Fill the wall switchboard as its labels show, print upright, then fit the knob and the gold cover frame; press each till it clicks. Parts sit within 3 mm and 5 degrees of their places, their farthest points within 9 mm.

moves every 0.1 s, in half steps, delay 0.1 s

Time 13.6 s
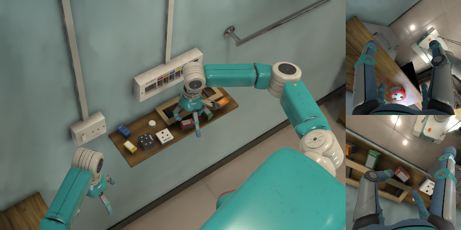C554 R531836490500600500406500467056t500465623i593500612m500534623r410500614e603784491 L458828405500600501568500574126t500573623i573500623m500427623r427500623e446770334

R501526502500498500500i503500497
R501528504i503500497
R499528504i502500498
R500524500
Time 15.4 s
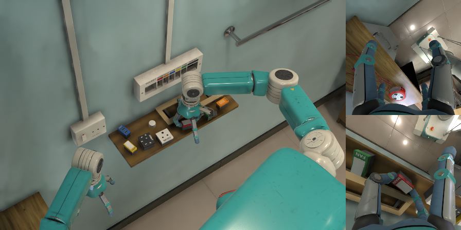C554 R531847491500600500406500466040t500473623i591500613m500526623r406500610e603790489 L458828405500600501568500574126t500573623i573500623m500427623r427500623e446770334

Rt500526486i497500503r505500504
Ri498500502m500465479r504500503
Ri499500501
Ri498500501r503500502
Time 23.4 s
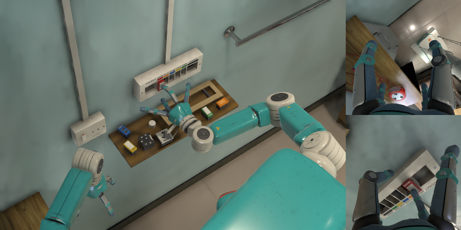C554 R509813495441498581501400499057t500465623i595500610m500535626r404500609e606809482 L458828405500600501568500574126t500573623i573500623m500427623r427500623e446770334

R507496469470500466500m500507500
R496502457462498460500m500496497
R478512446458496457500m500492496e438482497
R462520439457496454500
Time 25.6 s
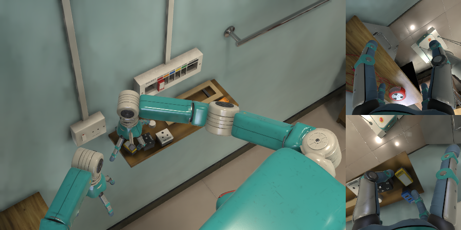C554 R481841464500600500419500559057t500465623i595500610m500535623r404500609e553792457 L458828405500600501568500574126t500573623i573500623m500427623r427500623e446770334

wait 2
R501506498500498500500
R499516496
R499520496
R499520496
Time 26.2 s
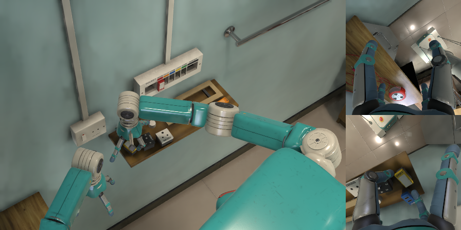C554 R481844464500600500419500559057t500465623i595500610m500535623r404500609e553793456 L458828405500600501568500574126t500573623i573500623m500427623r427500623e446770334

R501516498
R501510498
hold
hold
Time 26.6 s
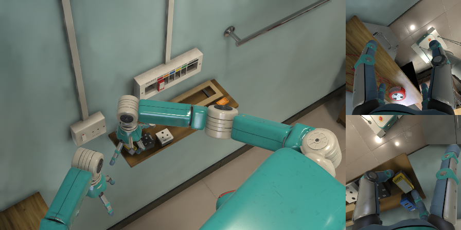C554 R481848464500600500419500559057t500465623i595500610m500535623r404500609e552794454 L458828405500600501568500574126t500573623i573500623m500427623r427500623e446770334

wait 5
Rt500507500m500492500
Rt500511500m500488500
Rt500511500m500488500
Rt500502500i501500499m500495499
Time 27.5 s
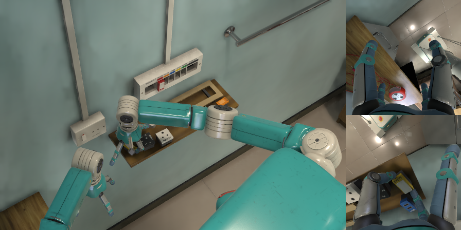C554 R481848464500600500419500559042t500473623i595500610m500528624r404500609e552794454 L458828405500600501568500574126t500573623i573500623m500427623r427500623e446770334

Rt500511495i499500500m500482492r503500502
Rt500520489i497500503m500469482r505500504
Rt500526486i495500504m500465478r505500504
Rt500525487i495500504r505500504
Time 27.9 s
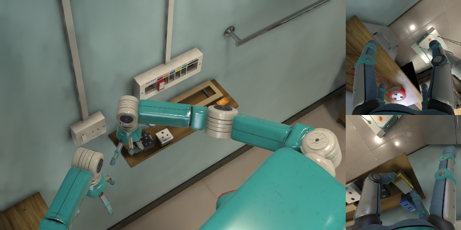C554 R481848464500600500419500559039t500473622i591500613m500526622r408500612e553794455 L458828405500600501568500574126t500573623i573500623m500427623r427500623e446770334

Rt500526487i495500504m500465479r505500504
Ri495500503r506500504
Rr506500504
Ri498500501r506500504
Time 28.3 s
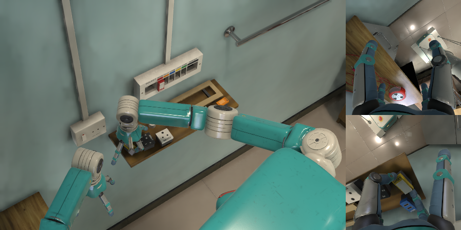C554 R481848464500600500419500559039t500474622i586500617m500526622r413500616e553794455 L458828405500600501568500574126t500573623i573500623m500427623r427500623e446770334

Ri495500503r506500503
R502490499505500504500i494500503r506500503
R504478499514502510500
R513468504522504517500r505500503
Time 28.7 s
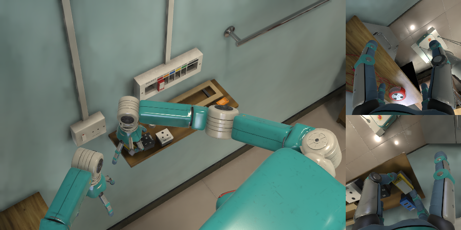C554 R481846464498600503419497559039t500474622i580500620m500526622r420500620e553795455 L458828405500600501568500574126t500573623i573500623m500427623r427500623e446770334

R526460505531506524500i496500502r504500502e554528549
R538452511537508530500e565526556
R553442520539508532500
R567438528539506532500
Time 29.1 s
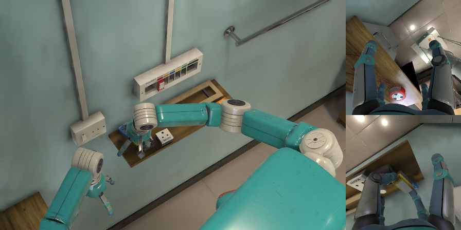C554 R488836468478592531427463558039t500474622i576500622m500526622r425500622e569802469 L458828405500600501568500574126t500573623i573500623m500427623r427500623e446770334

R577434535540506533500
R583436537539506532500
R586438542538506534500
R584442547538506534500
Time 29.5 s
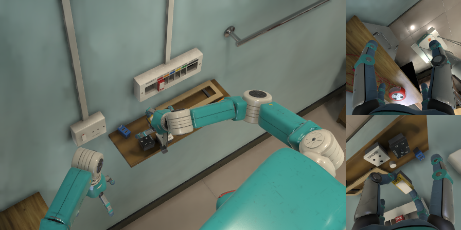C554 R505822478459570558444430545039t500474622i576500622m500526622r425500622e589803480 L458828405500600501568500574126t500573623i573500623m500427623r427500623e446770334

R583446551538504534500e604490537
R578450554538504534500e608486529
R571454556537504536500e607486519
R555462556537504536500e593492509
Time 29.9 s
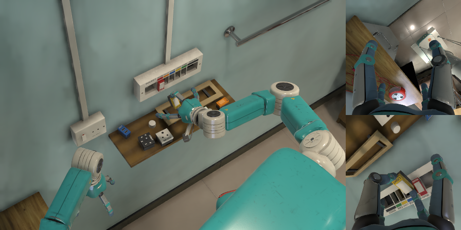C554 R520812489448543574463411526039t500474622i576500622m500526622r425500622e606802486 L458828405500600501568500574126t500573623i573500623m500427623r427500623e446770334

R537472552537502536500e573502499
R519482543535502531500e550510494
R503490532528500525500e523512492
R496494520518500518500
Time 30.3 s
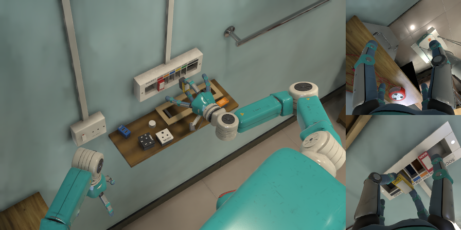C554 R527806499443509581487401501039t500474622i576500622m500526622r425500622e623801486 L458828405500600501568500574126t500573623i573500623m500427623r427500623e446770334

hold
R500498500502500501500
R501496498
hold
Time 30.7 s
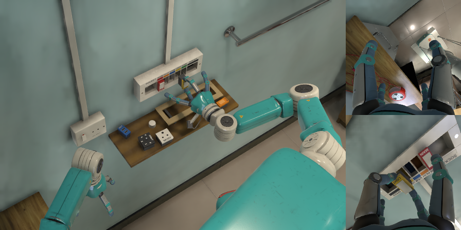C554 R526806501442501582492400496039t500474622i576500622m500526622r425500622e624803485 L458828405500600501568500574126t500573623i573500623m500427623r427500623e446770334

R499496502499500502500
R496496505498500508500
R496498507497502510500
R494498507
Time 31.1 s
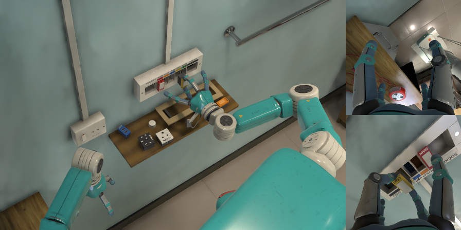C554 R525806502443500582496400497039t500474622i576500622m500526622r425500622e624804485 L458828405500600501568500574126t500573623i573500623m500427623r427500623e446770334

R493498508
R493496508
R495496509
R496496507500498500500
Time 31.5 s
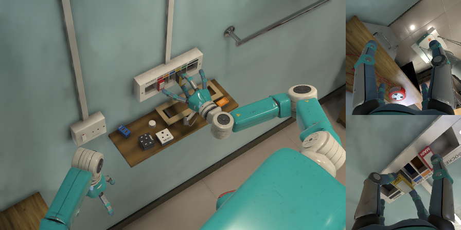C554 R524806504443499582497400497039t500474622i576500622m500526622r425500622e623804485 L458828405500600501568500574126t500573623i573500623m500427623r427500623e446770334

R496498507500496500500
R495498509500494500500
R495496509500494500500
R495496509500494500500
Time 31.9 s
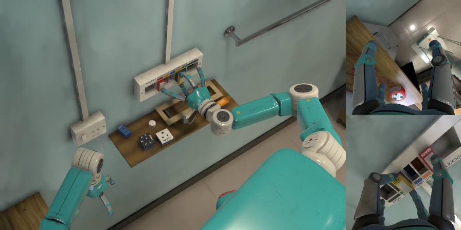C554 R523806506440500580497400497039t500474622i576500622m500526622r425500622e624802485 L458828405500600501568500574126t500573623i573500623m500427623r427500623e446770334

R494498513500494500500
R491498516500496500500
R491498516
R493498508
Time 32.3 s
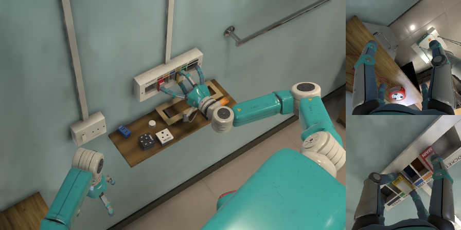C554 R522806507437500578497400497039t500474622i576500622m500526622r425500622e625801486 L458828405499600501568500574126t500573623i573500623m500427623r427500623e446770334

hold
hold
R499496504t500520491m500472487
R500496500t500507498m500490497
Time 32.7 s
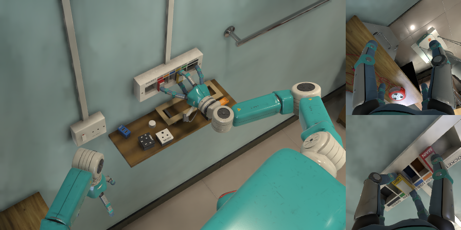C554 R522806507437500578497400497039t500474622i576500622m500526622r425500622e625801486 L458828405499600501568500574126t500573623i573500623m500427623r427500623e446770334

Rt500499500m500501500
R502496501499500502500t500498500m500502500
R507498492499502502500t500497500m500503500e500498500
R513498483499506504500t500497500m500503500
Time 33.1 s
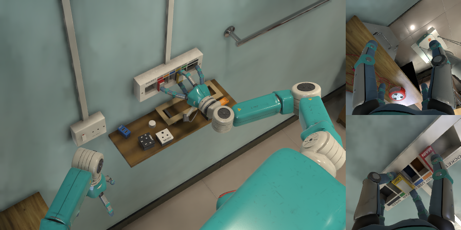C554 R522806507437500578497400498045t500471622i576500622m500529623r425500622e625801486 L458828405500600501568500574126t500573623i573500623m500427623r427500623e446770334

R515500477497508503500t500495500i510500495m500506500r490500495
R514506479497508503500i514500492r488500494
R508522486497506503500i515500491r486500491
R504538493i512500491r488500491
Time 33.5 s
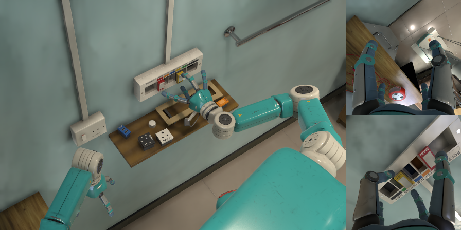C554 R525808503442500581500400500055t500466623i587500616m500534623r414500617e624805484 L458828405500600501568500574126t500573623i573500623m500427623r427500623e446770334

R501532498500500500500
R499516504i505500495r493500495
R496506507i503500497
R493500510
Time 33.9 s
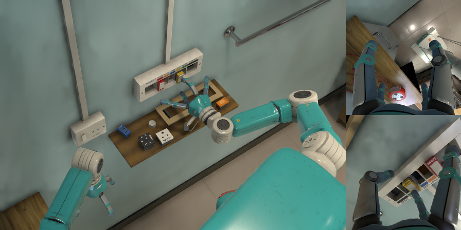C554 R524813504442500581500400500055t500466623i595500609m500535623r404500609e624808483 L458828405500600501568500574126t500573623i573500623m500427623r427500623e446770334

R492498514e492492506
R491498518t500499501
R486498525m500501502
R483498528m500503503
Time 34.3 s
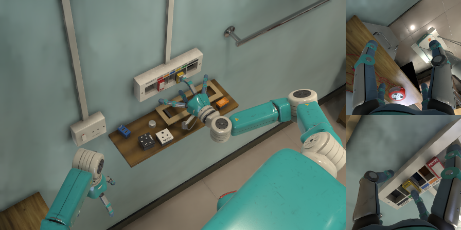C554 R523813505441499581501400499053t500465623i596500609m500531620r404500609e623807483 L458828405499600501568500574126t500573623i573500623m500427623r427500623e446770334

R483500530m500505505
R482502534m500506506
Rm500508507
Rm500508507
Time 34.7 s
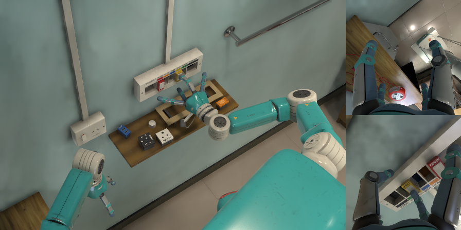C554 R522813507441497581502400498052t500465623i596500609m500530620r404500609e623807483 L459828404499600501568500574126t500573623i573500623m500427623r427500623e446770334

Rm500510507
Rm500511507
R489504524m500512507
R497500510499500498500m500513507
